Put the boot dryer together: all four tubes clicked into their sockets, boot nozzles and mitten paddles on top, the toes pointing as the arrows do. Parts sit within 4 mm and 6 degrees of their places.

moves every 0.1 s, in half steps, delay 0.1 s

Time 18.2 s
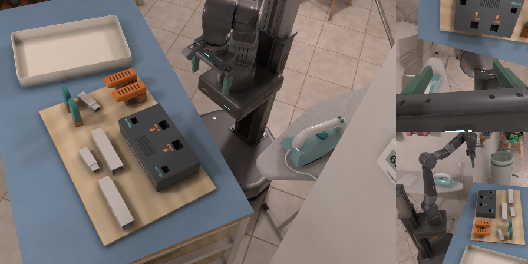C553 R523715458500600500431500572110e557673542

R493504502500500500460
R470522502500500500460
R442542501500500500460
R425556502
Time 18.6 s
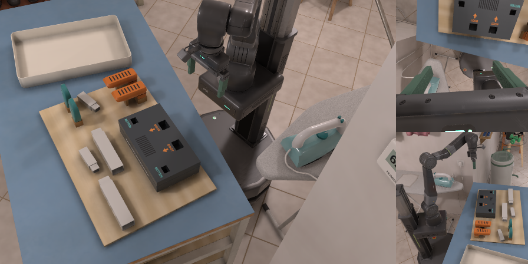C553 R516720458500600500431500572109e555673541

R416564503500500500460
R415564502499500502460
R416564503499502502478
R420562504500504500500
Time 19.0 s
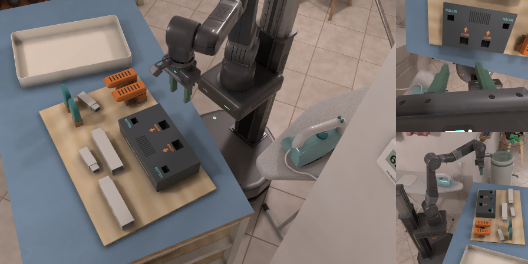C553 R495736458500600500431500573047e548675535

R423560503501510498500
R431554504504522495500
R439548504506532494500
R444544504507536492500
